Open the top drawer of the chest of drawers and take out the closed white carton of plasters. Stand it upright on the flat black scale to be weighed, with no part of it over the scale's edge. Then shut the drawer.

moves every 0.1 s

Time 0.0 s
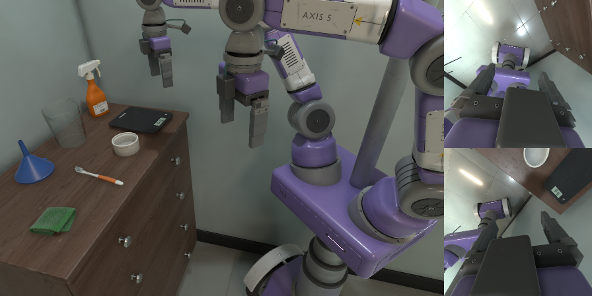C536 R448591460500600500450500586094e522544460 L503584374500600500450500586094e574538354

hold
R500497500 L500497500
R500490500e500491500 L500490500e500491500
R500483500e500482500 L500482500e500482500
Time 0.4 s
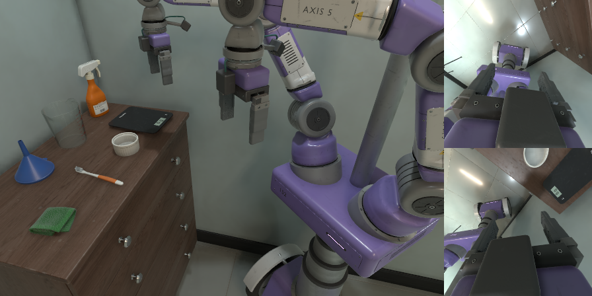C536 R448588460500600500450500586094e522542460 L503580374500600500450500586094e574537355

R500478500e500478500 L500478500e500478500
R500478500e500479500 L500478500e500479500
R500481500e500479500 L500481500e500479500
R500489500e501484500 L500489500e501484499
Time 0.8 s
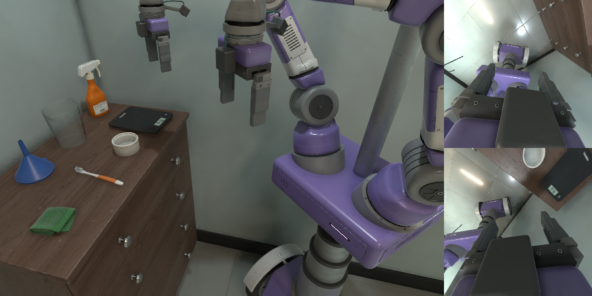C536 R448579460500600500450500586094e522533460 L503571374500600500450500586094e574527355

hold
hold
hold
hold
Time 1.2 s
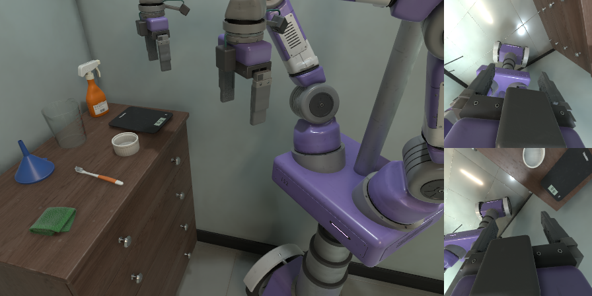C536 R448579460500600500450500586094e522531460 L503571374500600500449500586094e574525354

R500499500
R501502501499501501466 L498503500500501501466
R503510503498503501500 L492511501500502503500
R506519505496505502500 L485522502499504506500
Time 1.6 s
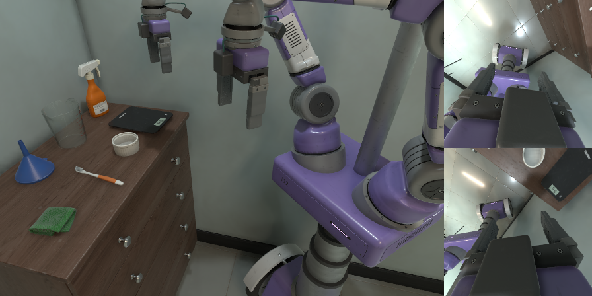C536 R448581460499600498451501587094e523531461 L502573374498600500451499587094e574525354

R509528507494507504500 L478533503498506509500
R511534509493509506500 L474541504499508511500
R513539511492511507500 L471545504499509512500
R513542511491511507500 L470547504498509513500
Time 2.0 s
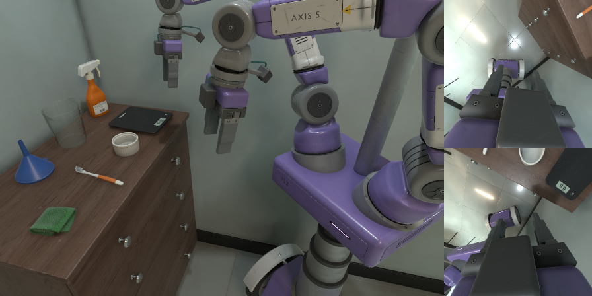C536 R454598465488598487465508593060e533528464 L489593376481598499463494593060e572527354

R513543512491511506500 L469547504498509514500
R513542512491512506500 L469547505499509514500
R513542511492512507500 L469547504499509513500
R512542511492511507500 L469547504499509513500
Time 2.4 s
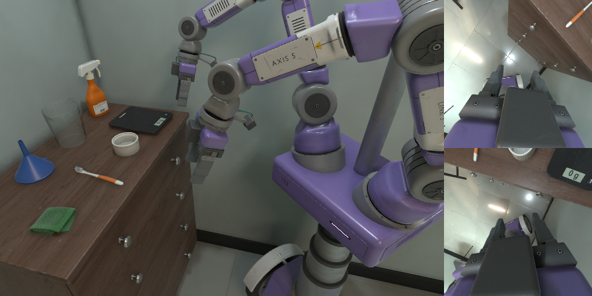C536 R460617470476594477481518596060e538527467 L475614377462592500478490597060e564530355

R511542512491511507500 L469547505499509514500
R510543513491512506500 L469546506498509514500
R508543513491512506500 L470546506498509513500
R506543512491512507500 L470547505499509513500
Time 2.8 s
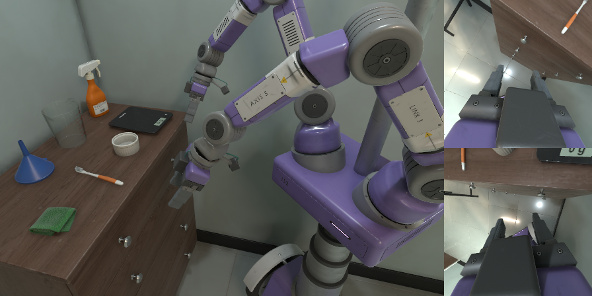C536 R464636476462588470496531595060e533529469 L462635379445583504493490599060e552537361

R503543513491512507500 L470547505499508513500
R500543514491512507500 L470546506499509514500
R496544515491512508500 L470545506498509514500
R492543514491512508500 L469544505498509514500
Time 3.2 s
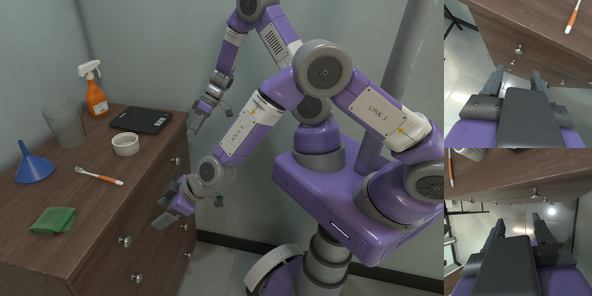C536 R463656482448578467509544589060e519540477 L449655382431571511508492599060e539553381

R489542514492512507500 L469544505498509514500
R488540513492511507500 L471544505498508513500
R488536512493510506500 L473541505498508512500
R490529510494508505500 L478535505499507511500
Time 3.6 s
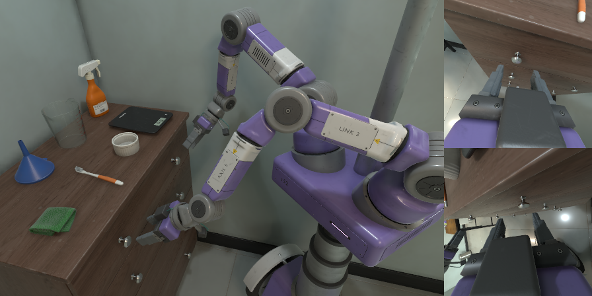C536 R458673487436569467519556581060e509559488 L437674384421558519522498598060e529579389

R494520507496506504500 L484525503500505508500e492540502
R497512504498504502500 L490515502500503505500
hold
R499500500 L499501500
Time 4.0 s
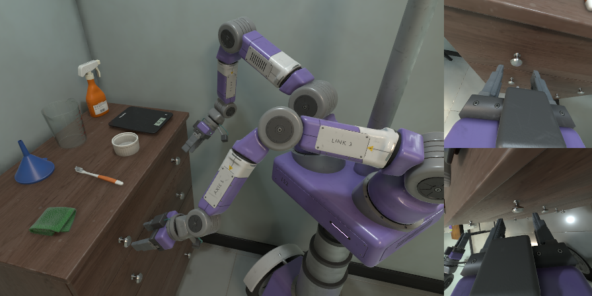C536 R457678489433567468521558578060e506566491 L433679385418553522525499597060e526591389

hold
hold
R495505498500500500492 L494504501500500500492
R489511495 L486509503
R483517492 L480514503
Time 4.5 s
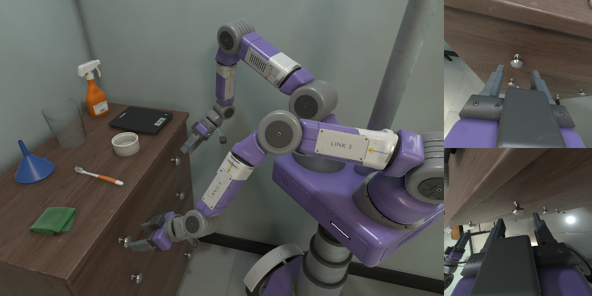C536 R455679488432566468521559578059e505568491 L432680385418553522525500597059e525594388

R480520491 L477516504
R482518492 L479514504
R485514493 L483511504
R489512495 L486509503
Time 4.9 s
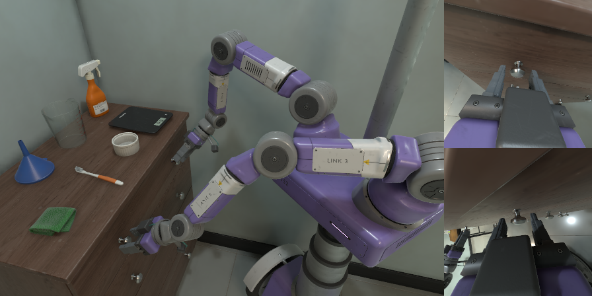C536 R447688484433567468521559578052e500576489 L421687387418553522525499597052e524605382

R491510496 L489508502
R494505497 L494504502
L498501501
hold
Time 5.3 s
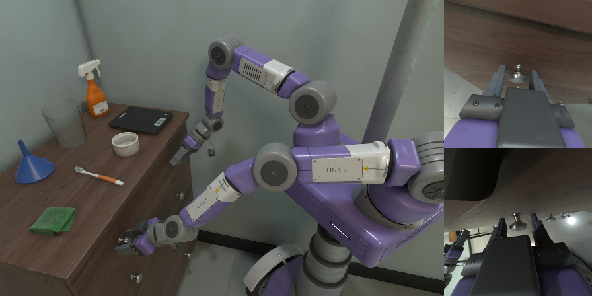C536 R444690483433567468521559578052e498579489 L418690388418553522525499597052e524611380

R501500500500500500460 L500500500499500500460
R500500500500500500460 L500500500499500500460
R500500501500500500460 L500500500500500500460
L500499500
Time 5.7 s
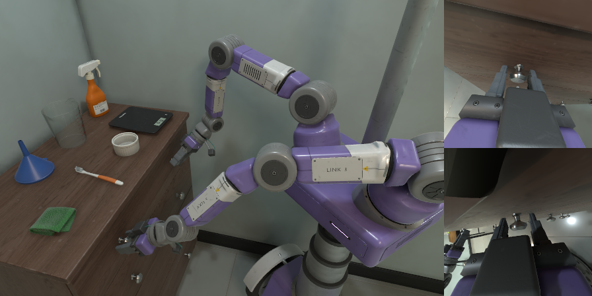C536 R444690483433567468521559578040e498579489 L418690387418553521525500597038e524611380

R500500500500500500460 L500499500500500501462
hold
R501500500 L501499500500500500500
R505500499 L505500499
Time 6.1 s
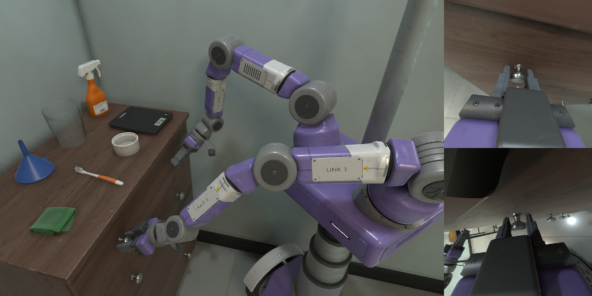C536 R444690483433567468521559578033e498579489 L418690388418553521525500597034e524611380

R512500497 L511500497
R521500495 L520500495
R528500493e507497507 L528500493
R535500491 L534500491
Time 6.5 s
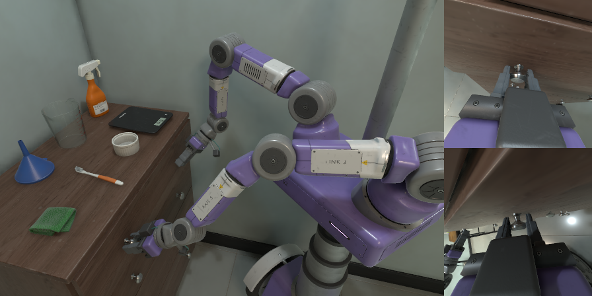C536 R449690482432566468521559578033e500577490 L423690386418552521525500597034e524605384

R540500490 L539500490e504479518
R545500488e504498504 L544500488e505481517
R547500488e508501508 L546500488e505483513
R548500487 L547500488e504486510
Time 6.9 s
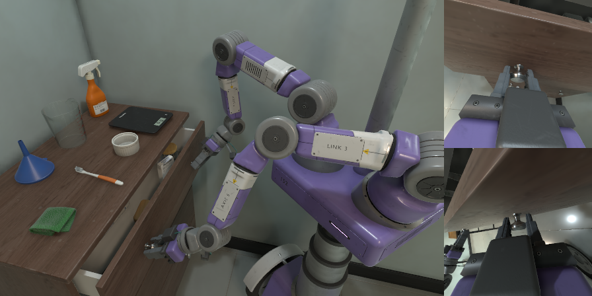C536 R467690477432566469521559578033e503577493 L442689381417552521525500597034e526596391

R548500488 L546500488500500499500e504487508
R548500488 L546501488e503491506
R548500488 L547501488e503493506
R549500488 L547501488e502496504
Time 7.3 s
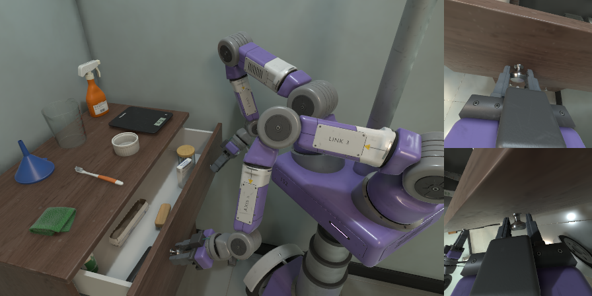C536 R486690472432566469521559578033e507580498 L461689376417552521525500597034e528592394

R548500488 L547501488e501498502
R547500488 L546501489e500500500
R545500489 L544501489e500504501
R540500490 L539501491
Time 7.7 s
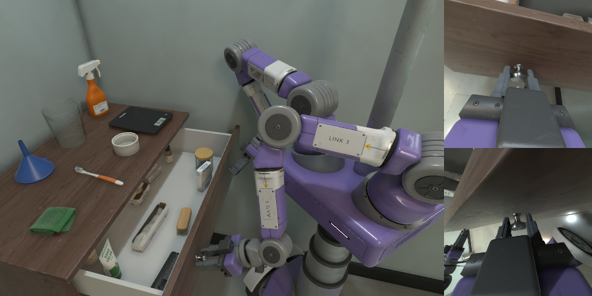C536 R505690467432566468520559578033e512587505 L479689371417552521525500597034e528593395

R534500492 L532501493
R526499494 L524501495
R519499496 L518501497
R512499498 L511501499
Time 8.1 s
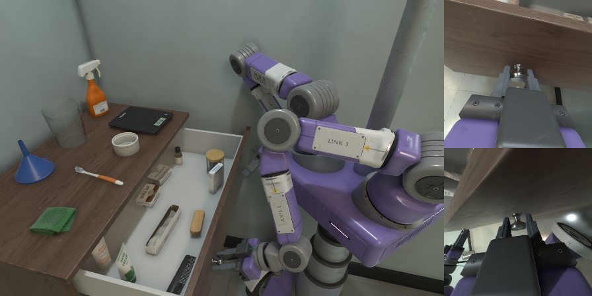C536 R515690464432566468520559578033e516593508 L489689369417552521525500597034e527595394

hold
hold
R505499500500500500524
hold
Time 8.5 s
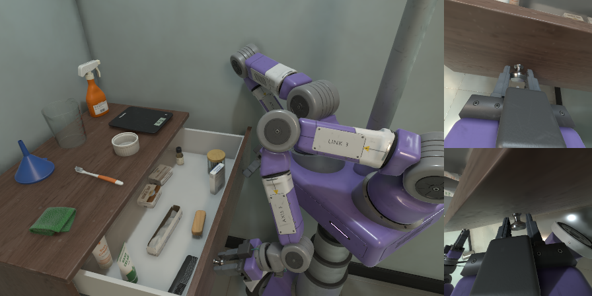C536 R515690464432566468520559578033e516593509 L490689369417552521525500597034e527595394

hold
hold
hold
hold
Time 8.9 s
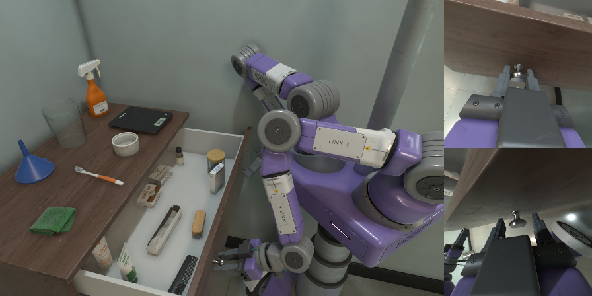C536 R517690464432566468520559578057e517594509 L490689369417552521525500597034e527595394

R501499500499499499500
R505495501496497494500 L502501501
R509490502494495489536 L501501501
R510487501493494487500 L500501501
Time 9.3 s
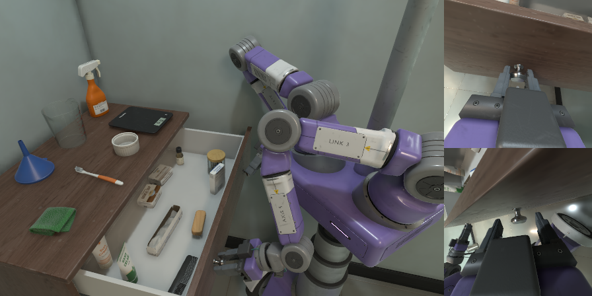C536 R519687465442571461523561576078e515586507 L490689369417552521525500597034e527595394

R510486500492493486500
R509485499493493485500
R508483498494494485500
R506480497495495485500
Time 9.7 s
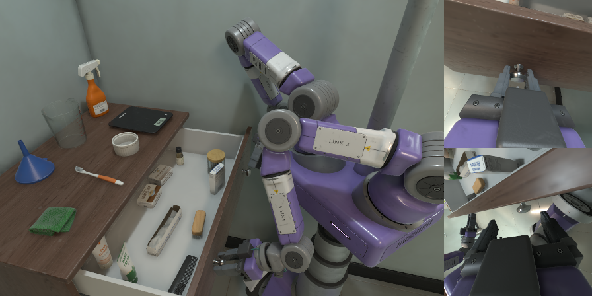C536 R523681464460577450529563572093e511570498 L490689369417552521525500597034e527595394

R504477498496495485500
R502473499497495484500
R500470500498496484500
R495470500500497485500
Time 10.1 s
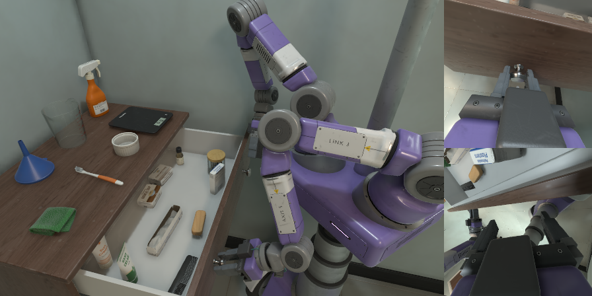C536 R524667464485582445539556573093e513550484 L490689369418552521525500597034e527595394

R491470499503498485500
R487473498506499487500
R484477497509500489500
R480482496511501492500
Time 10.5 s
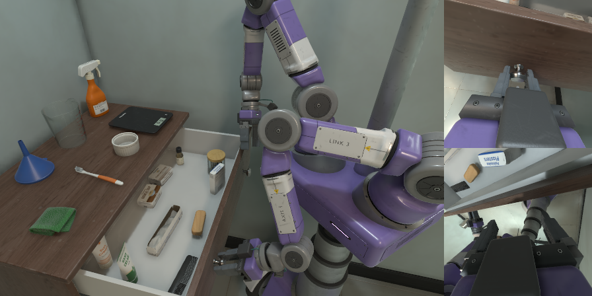C536 R517656463501589454547540579093e524534470 L490689369418553521525501597034e527595394

R477487496513502494500
R474494497514502497500
R471501497515502499500
R469506497515503501500
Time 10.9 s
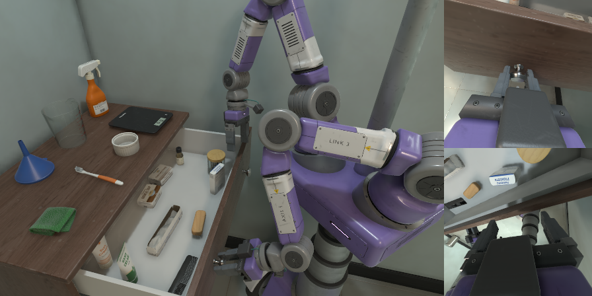C536 R505654461503597475551520584093e532529466 L490689369418553521525501597034e527595394

R469508497515503502500
R471510498514503502500
R473511498513503503500
R477510499511502503500
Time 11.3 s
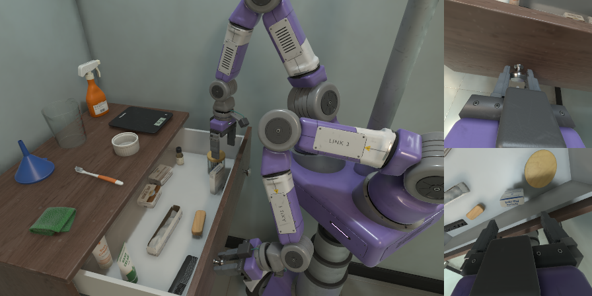C536 R493659460499600496554504584093e521530455 L490689369418553521525501597034e527594394

R483509499509502502500
R491505500505501501500
hold
R500500501
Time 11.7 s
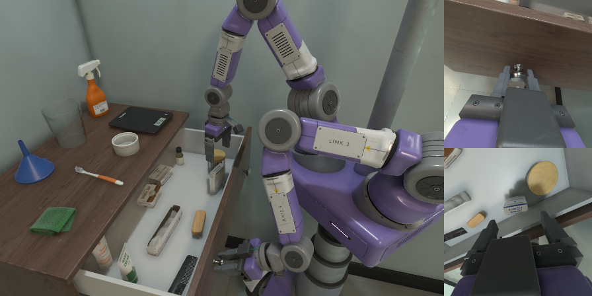C536 R489660460497600502555500584093e516532447 L490689369418553521525501597034e527594394

hold
R500502500
R500508499501500502500
R500515498502501503500
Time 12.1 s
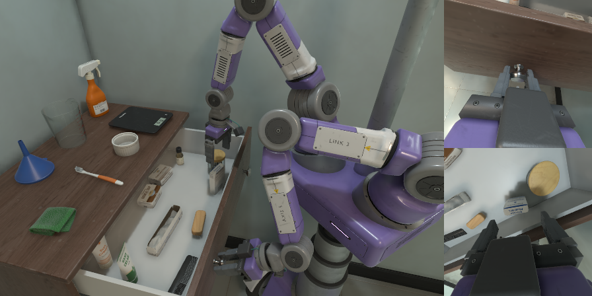C536 R489662460496600502554500584093e515533448 L490689369418553521525501597034e527594394

R499523497503501504500
R499529496503500505500
R499528498503500505500
R498524500
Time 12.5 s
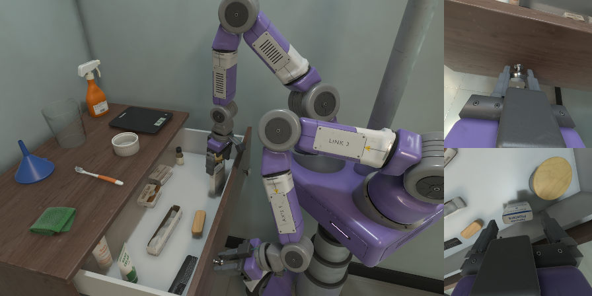C536 R489675459489599508555500583093e505541451 L490689369418553521525501597034e527594394

R498523500
R497523501500500501480
R498519501
R498514501
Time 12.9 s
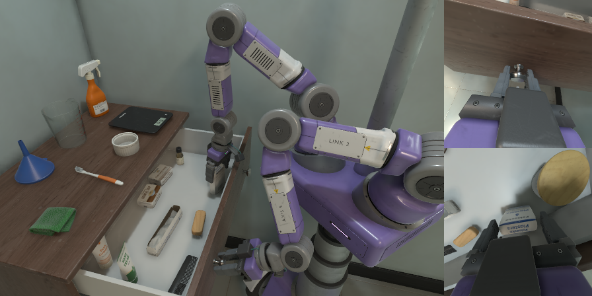C536 R488684459488599508555500583083e497550454 L490689369418553521525501597034e527594394

R499508501
hold
hold
hold
hold
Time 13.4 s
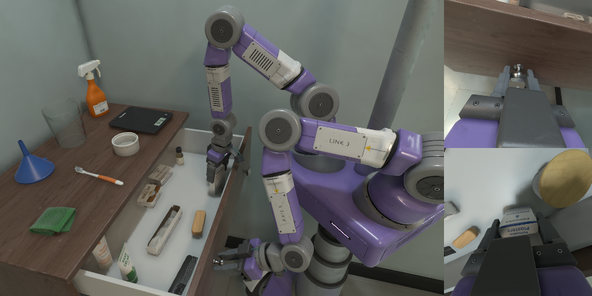C536 R488685459488599508555500583075e496552455 L490689369418553521525500597034e527594394

R500492500500500499497
R500480500
R500467500
R500458501
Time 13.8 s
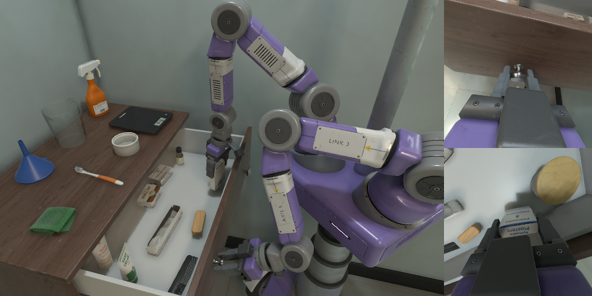C536 R487676459489599508555500583075e502544452 L490689369418553521525501597034e527594394

R500457501
R499460501
R496460502e536475482
R490458507
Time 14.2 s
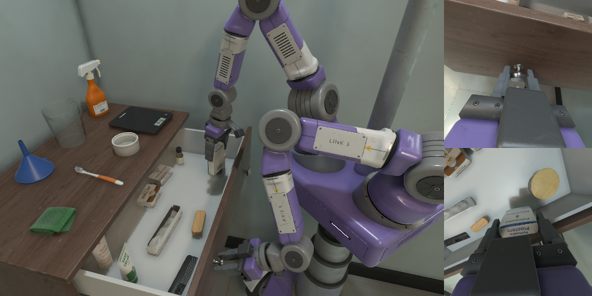C536 R487660459488599507555500583075e519530444 L490689369418553521525501597034e527594394

R485456512501499500500
R478455517501498500500
R471456521500497500500
R466460525500497500500
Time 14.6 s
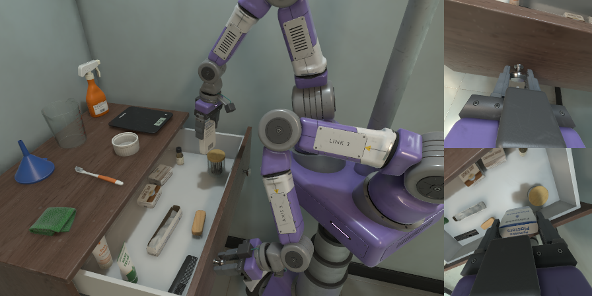C536 R479641465488599507553500585075e531524444 L490689369418553521525501597034e527594394

R463465527501497500500
R461473528501497500500
R461481529
R460487530500498500500
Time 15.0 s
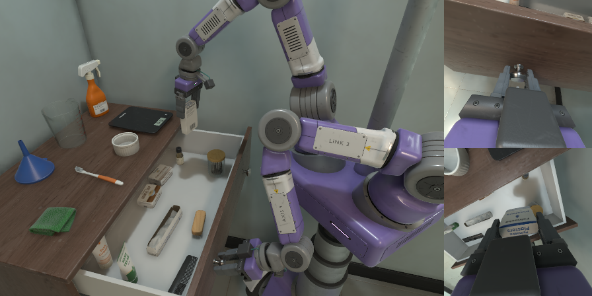C536 R461626478488599507549500587075e526527449 L490689369418553521525500597034e527594394

R458493530500497500500
R457498532500497500500
R455500533500497501500
R454500535501497501500
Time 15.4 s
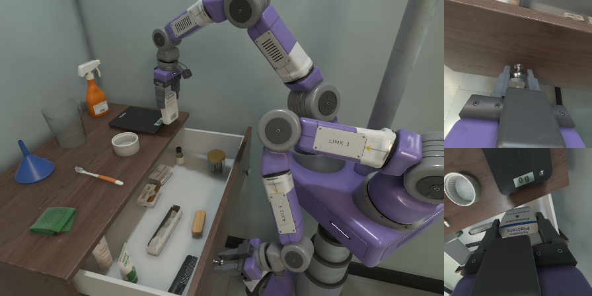C536 R442624491488599506545500589075e508539450 L490689369418553521525500597034e527594394

R454500535501497501500
R457502532500498501500
R463505528500498501500
R472511522
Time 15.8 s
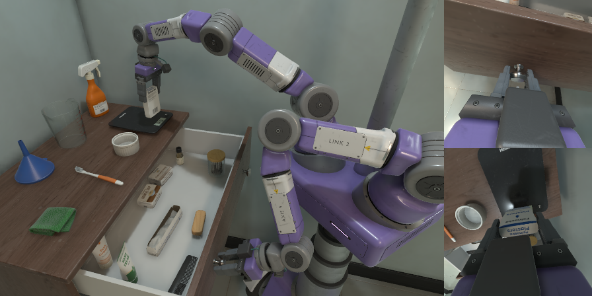C536 R423625504488599505541500591075e492559460 L490689369418553521525500597034e527594394

R481518515501499500500
R488519509
R494516505
R497512502
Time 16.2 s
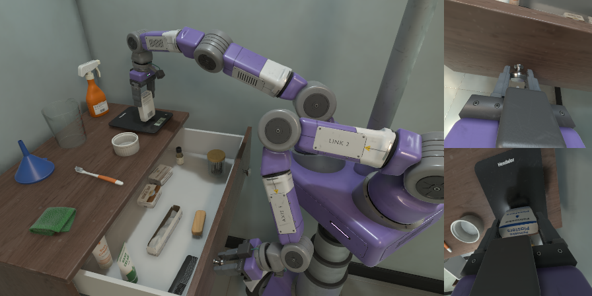C536 R417633509488599505540500592075e488572466 L490689369418553521525500597034e527594394

R499510500500500501500
R500507500
hold
hold
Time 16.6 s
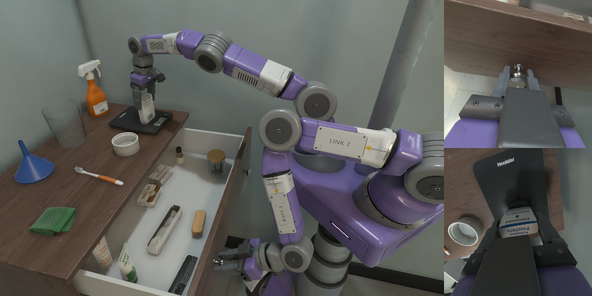C536 R417635509487599506540500592075e488572466 L490689369418553521525500597034e527594394

R499503500500500500519
hold
hold
hold
